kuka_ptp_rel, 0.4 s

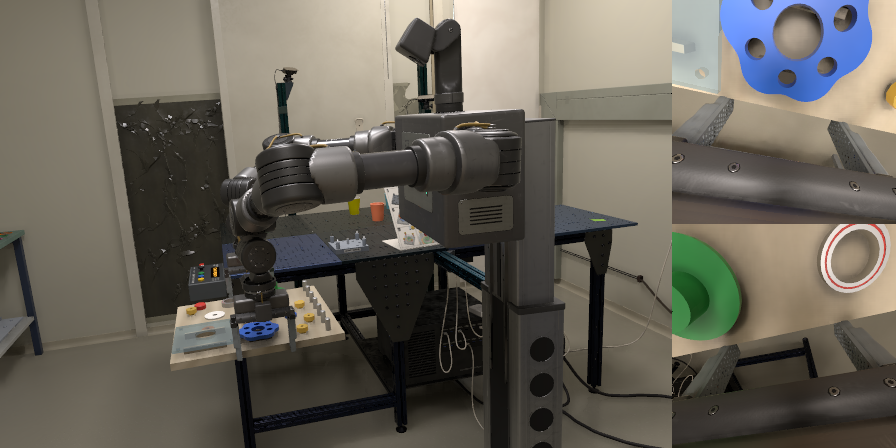R joints 91 29 -111 92 -71 0 58, 544 -244 96, -1 -2 -100, 100 8 -1, 101. L joints 93 14 -113 95 -69 1 -95, 515 125 95, 0 2 -100, -100 -8 0, 102. Torso joints 782. Base. Camera 499 1197 574, -14 -97 -20, -99 15 -7

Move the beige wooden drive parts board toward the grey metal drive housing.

R: GRIP(101.3)
SET_base({forward 9.9, left -0.1, turn_left -1.47})
